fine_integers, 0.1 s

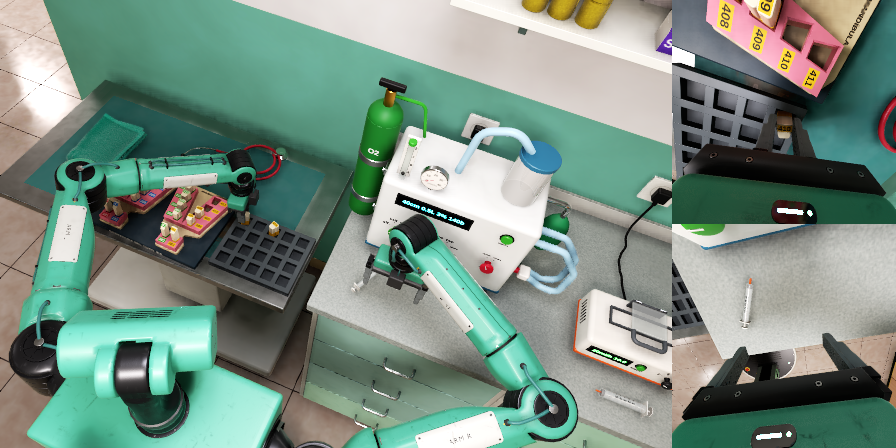R 512 -265 257, 0 0 -100, 0 -100 0, 110. L 684 207 46, 0 0 -100, 99 16 0, 23. Camera -79 -243 1248, 57 13 -81, 36 -93 11
51213,-26455,25658,31412,-4,-37,11000,68430,20686,4567,20320,23937,-28,2322

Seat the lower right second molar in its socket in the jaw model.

51216,-26456,25656,31408,-5,-21,11000,68380,20661,4480,20342,23953,-16,1426
